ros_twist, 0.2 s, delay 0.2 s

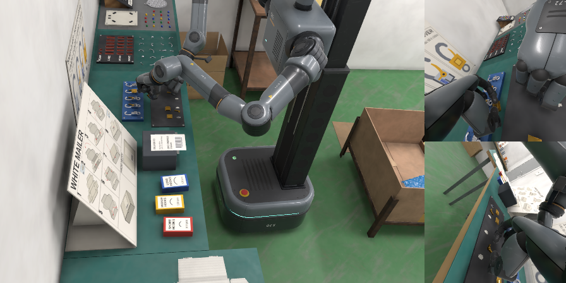R 515 -1 23, 43 -6 -90, 30 95 8, 8, tips 18 29 107, 25 63 109, 6 44 74, -13 40 66. L 605 59 40, 2 -1 -100, -60 80 -2, 0, tips 17 -36 107, 25 -58 109, 6 -45 64, -14 -43 56. Camera 687 1324 1040, -20 -69 -69, -98 17 11

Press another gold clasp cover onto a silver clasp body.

right_twist: {linear: {x: -0.004, y: 0.003, z: -0.007}, angular: {x: 0.12, y: 0.57, z: -0.04}}
right_gripper: {position: 0.008}
right_thumb: {thumb_x: 0.000, thumb_y: 0.000, thumb_z: 0.000}
right_index: {index_x: 0.000, index_y: 0.000, index_z: 0.000}
right_middle: {middle_x: 0.000, middle_y: 0.000, middle_z: 0.000}
right_ring: {ring_x: 0.000, ring_y: 0.000, ring_z: 0.000}
left_twist: {linear: {x: 0.078, y: -0.024, z: -0.008}, angular: {x: 0.04, y: 0.02, z: -0.67}}
left_gripper: {position: 0.000}
left_thumb: {thumb_x: 0.000, thumb_y: 0.000, thumb_z: 0.000}
left_index: {index_x: 0.000, index_y: 0.000, index_z: 0.000}
left_middle: {middle_x: 0.000, middle_y: 0.000, middle_z: 0.000}
left_ring: {ring_x: 0.000, ring_y: 0.000, ring_z: 0.000}
